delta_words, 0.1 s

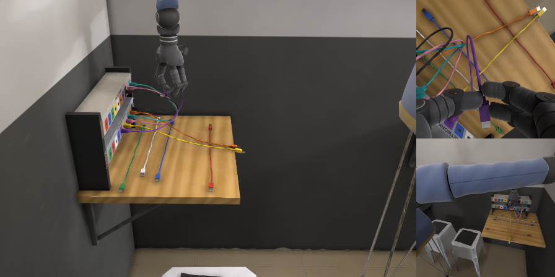R -130 469 1225, 0 100 -2, 70 -1 -72, 2, tips 0 -15 158, 15 4 160, -15 15 161. Base. Camera 1557, 0 47 88, 100 -1 0

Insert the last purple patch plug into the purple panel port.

R left 32 away 14 tipnear 2 cw 16 close 2t500506497i500496498m500493497 B500500500
